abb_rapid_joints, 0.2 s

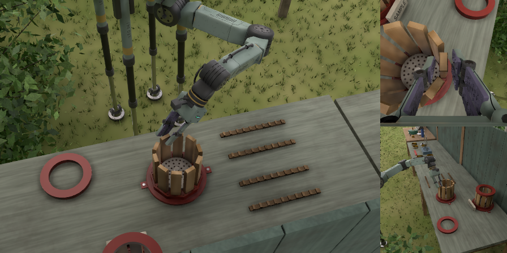R joints -28 91 69 100 -108 -72 -162, 682 -331 959, -3 -65 -76, -100 4 1, 28. Torso joints 577. Base. Camera 1287 -745 2058, -44 37 -82, 59 81 5
MoveAbsJ [-28.1,90.9,68.5,100.3,-107.9,-72.1,-161.8], vmax, fine, tool0;
g_MoveTo 28.3;
Set_torso [577.1];
Set_base [0.0,0.0,0.0];

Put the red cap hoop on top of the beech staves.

MoveAbsJ [-27.7,91.6,67.7,99.7,-108.5,-72.9,-162.0], vmax, fine, tool0;
g_MoveTo 30.2;
Set_base [-0.1,-0.1,0.0];
